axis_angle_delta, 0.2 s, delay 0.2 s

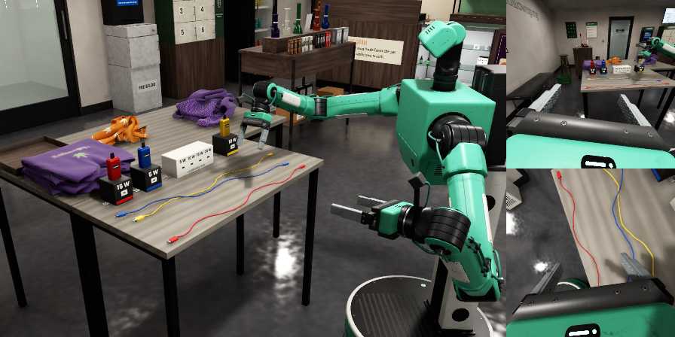R 697 -84 183, 26 43 -86, 68 -72 -16, 110. L 451 621 301, 78 -62 -7, -62 -76 -21, 110. Base. Camera 641 1533 772, 2 -92 -39, -100 -3 1

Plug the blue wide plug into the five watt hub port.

right position: 2.5 -2.0 -3.5; rotation: -0.91 -0.11 -0.39 9.8
left position: 0.0 0.0 0.0; rotation: 0.49 -0.85 -0.20 0.1
